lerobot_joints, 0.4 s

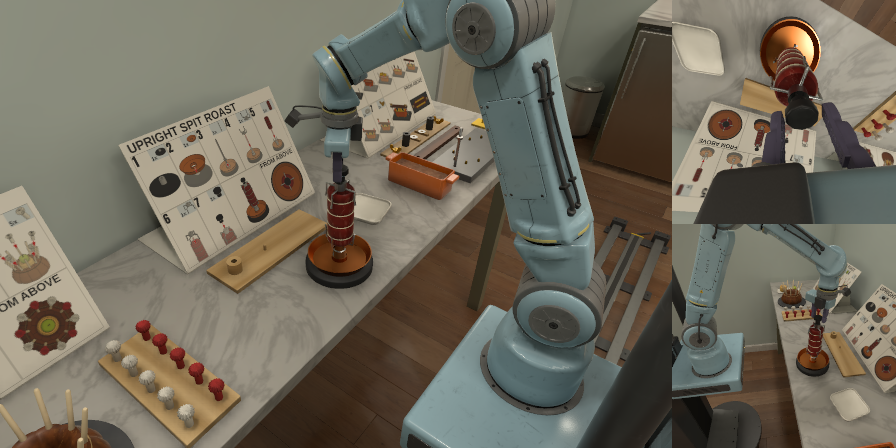R joints -11 19 -22 104 -10 69 112, 515 -50 248, -1 1 -100, -56 83 1, 38. Torso joints 535. Base. Camera 5 611 722, 49 -63 -60, -78 -62 1
{"j1.pos": -10.7, "j2.pos": 19.4, "j3.pos": -21.9, "j4.pos": 103.8, "j5.pos": -10.3, "j6.pos": 69.2, "j7.pos": 112.0, "grip.pos": 53, "t1.pos": 535.4, "forward.pos": 0.0, "left.pos": 0.0, "turn_left.pos": 0.0}

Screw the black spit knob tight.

{"j1.pos": -4.2, "j2.pos": 18.7, "j3.pos": -11.0, "j4.pos": 103.5, "j5.pos": -14.3, "j6.pos": 68.5, "j7.pos": 66.8, "grip.pos": 53, "t1.pos": 535.4, "forward.pos": -0.1, "left.pos": 0.0, "turn_left.pos": 0.0}
